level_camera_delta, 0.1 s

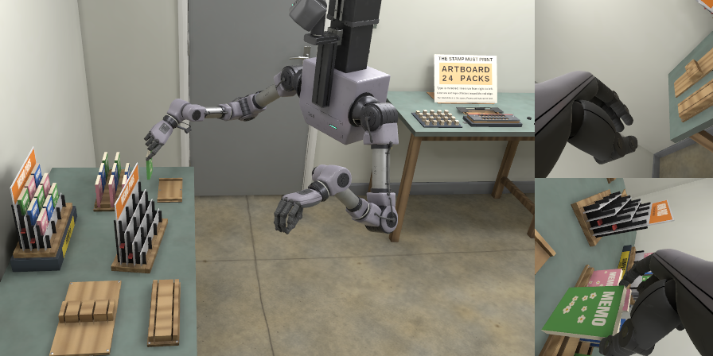R -418 1018 1928, -64 77 -5, -2 -9 -100, 48, tips 16 3 124, 24 87 125, 5 45 65, -12 43 57, -28 39 52. L 103 896 1273, -31 80 -50, 81 51 30, 14, tips 15 -32 124, 22 -62 125, 5 -61 125, -12 -62 122, -31 -63 110. Base. Camera 1189, 3 50 87, 100 -6 0

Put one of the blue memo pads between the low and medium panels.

R500500500500500500485t501508500i499492500m500500500r500500500l500500500 L500500500500500500501t500500500i500499500m500500500r500500500l500500500 B500500501
